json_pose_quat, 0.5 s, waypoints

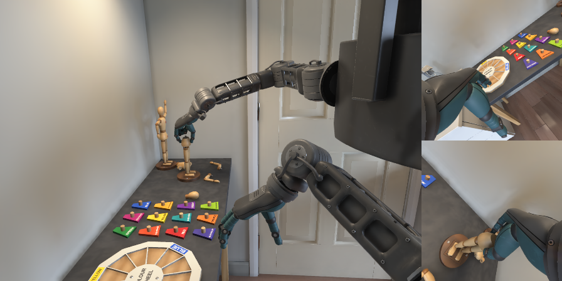R 397 -680 183, -12 -29 -95, 91 -41 1, 21, tips 16 22 124, 16 72 125, 6 45 63, -10 43 56. L 389 0 136, 0 -2 -100, -90 43 -1, 96, tips 15 12 123, 21 -106 124, 4 -106 125, -13 -107 122. Camera 607 481 524, -26 -92 -28, -96 28 -5
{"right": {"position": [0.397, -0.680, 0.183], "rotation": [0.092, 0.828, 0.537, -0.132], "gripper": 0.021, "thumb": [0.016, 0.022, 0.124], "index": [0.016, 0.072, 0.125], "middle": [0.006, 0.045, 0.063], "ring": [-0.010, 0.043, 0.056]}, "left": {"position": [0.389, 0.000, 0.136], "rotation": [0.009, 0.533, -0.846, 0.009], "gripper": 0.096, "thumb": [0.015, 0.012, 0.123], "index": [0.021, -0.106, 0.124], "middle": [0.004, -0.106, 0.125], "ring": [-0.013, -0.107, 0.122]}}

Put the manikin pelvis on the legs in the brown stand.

{"right": {"position": [0.397, -0.680, 0.179], "rotation": [0.088, 0.828, 0.538, -0.133], "gripper": 0.006, "thumb": [0.018, 0.043, 0.119], "index": [0.018, 0.052, 0.120]}}
